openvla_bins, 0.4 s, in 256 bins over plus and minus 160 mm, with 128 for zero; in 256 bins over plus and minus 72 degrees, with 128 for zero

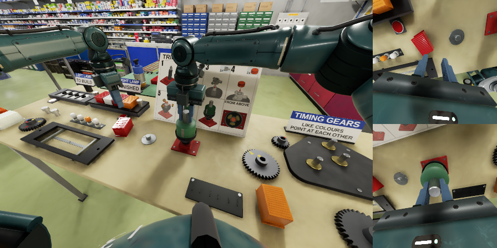R -1 -23 446, -1 76 65, 95 21 -23, 25. L -270 -86 492, 1 77 63, 69 45 -56, 35. Base. Camera 421, 0 -78 -63

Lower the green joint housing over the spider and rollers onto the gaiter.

129 118 119 128 127 128 83 128 128 128 128 128 128 80 128 128 128
